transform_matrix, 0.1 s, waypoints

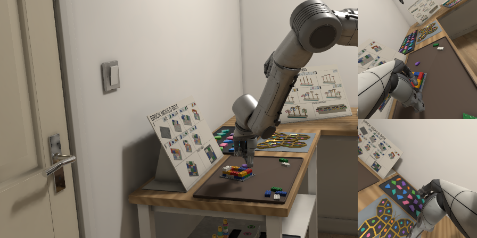R 526 -421 297, 0 0 -100, 100 0 0, 104, tips 9 -10 133, 25 112 135, 7 113 135, -11 113 131. L 624 151 68, 1 0 -100, -28 96 0, 11, tips 17 -31 122, 18 -70 124, 7 -47 80, -11 -43 71. Camera 469 1637 528, 24 -95 -19, -97 -23 -6
right matrix: -0.001 1.000 -0.002 0.526 1.000 0.001 0.000 -0.421 0.000 -0.002 -1.000 0.297; gripper: 0.104; thumb: 0.009 -0.010 0.133; index: 0.025 0.112 0.135; middle: 0.007 0.113 0.135; ring: -0.011 0.113 0.131
left matrix: -0.960 -0.281 0.008 0.624 -0.281 0.960 -0.002 0.151 -0.007 -0.005 -1.000 0.068; gripper: 0.011; thumb: 0.017 -0.031 0.122; index: 0.018 -0.070 0.124; middle: 0.007 -0.047 0.080; ring: -0.011 -0.043 0.071

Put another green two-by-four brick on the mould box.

right matrix: -0.001 1.000 -0.001 0.526 1.000 0.001 -0.001 -0.421 -0.001 -0.001 -1.000 0.297
left matrix: -0.981 0.192 0.001 0.572 0.192 0.981 -0.003 0.193 -0.002 -0.003 -1.000 0.061; thumb: 0.016 -0.031 0.122; index: 0.019 -0.069 0.124; ring: -0.011 -0.043 0.070
